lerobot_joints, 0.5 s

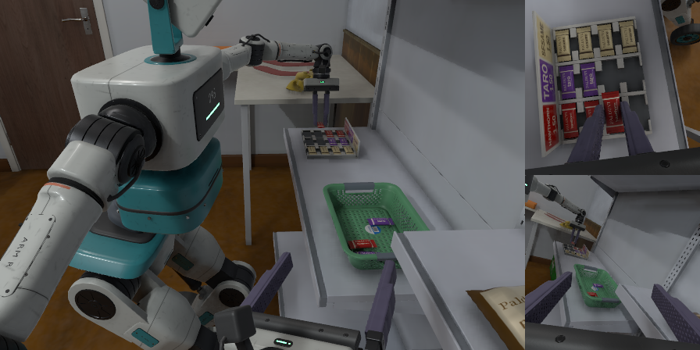R joints -18 65 28 94 -29 81 -95, 400 -338 250, 30 95 -7, 92 -27 27, 128. L joints 95 79 -106 46 -66 90 -115, 378 651 69, 5 -29 -96, -98 -18 0, 27. Torso joints 206. Base. Camera 364 -694 589, -14 86 -50, 99 16 -1
{"right_j1.pos": -17.7, "right_j2.pos": 64.9, "right_j3.pos": 27.9, "right_j4.pos": 94.3, "right_j5.pos": -29.2, "right_j6.pos": 80.8, "right_j7.pos": -95.4, "right_grip.pos": 100, "left_j1.pos": 95.2, "left_j2.pos": 79.0, "left_j3.pos": -106.2, "left_j4.pos": 45.6, "left_j5.pos": -66.1, "left_j6.pos": 89.8, "left_j7.pos": -114.7, "left_grip.pos": 21, "t1.pos": 205.8, "forward.pos": 0.0, "left.pos": 0.0, "turn_left.pos": 0.0}

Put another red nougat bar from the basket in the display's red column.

{"right_j1.pos": -17.7, "right_j2.pos": 64.9, "right_j3.pos": 27.9, "right_j4.pos": 94.3, "right_j5.pos": -29.1, "right_j6.pos": 80.8, "right_j7.pos": -95.5, "right_grip.pos": 100, "left_j1.pos": 92.5, "left_j2.pos": 76.6, "left_j3.pos": -106.6, "left_j4.pos": 40.4, "left_j5.pos": -64.8, "left_j6.pos": 89.1, "left_j7.pos": -119.6, "left_grip.pos": 17, "t1.pos": 205.8, "forward.pos": 0.0, "left.pos": 0.0, "turn_left.pos": 0.0}
